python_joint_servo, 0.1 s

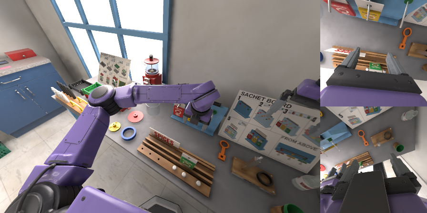R joints 156 52 48 97 82 126 -164, 451 -300 345, 0 0 -100, -46 -89 0, 94. L joints 100 16 95 96 52 112 30, 473 -37 200, 21 -5 -98, -24 -97 0, 77. Torso joints 692. Base. Camera 129 25 608, 69 22 -69, 30 -95 0
right.servo_j([2.716, 0.908, 0.838, 1.690, 1.433, 2.204, -2.855])
right.gripper.move(0.094)
left.servo_j([1.749, 0.281, 1.666, 1.684, 0.913, 1.960, 0.521])
left.gripper.move(0.077)
torso.move(0.692)
base.move(0.000, 0.000, 0.000)

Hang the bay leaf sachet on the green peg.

left.servo_j([1.713, 0.305, 1.677, 1.923, 0.889, 1.985, 0.720])
